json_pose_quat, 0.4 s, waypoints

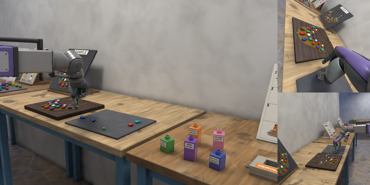R 699 -56 72, 0 1 -100, 82 57 1, 12, tips 15 26 122, 15 69 123, 6 36 87, -8 31 78, -18 32 70. Base. Camera -114 -868 363, 84 51 -21, 52 -86 0
{"arm": {"position": [0.699, -0.056, 0.072], "rotation": [0.000, -0.465, -0.885, -0.004], "gripper": 0.012, "thumb": [0.015, 0.026, 0.122], "index": [0.015, 0.069, 0.123], "middle": [0.006, 0.036, 0.087], "ring": [-0.008, 0.031, 0.078], "little": [-0.018, 0.032, 0.070]}, "base": [0.000, 0.000, 0.000]}

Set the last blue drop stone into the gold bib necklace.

{"arm": {"position": [0.699, -0.085, 0.051], "rotation": [0.000, -0.577, -0.816, -0.001], "middle": [0.006, 0.037, 0.086], "little": [-0.018, 0.032, 0.071]}}
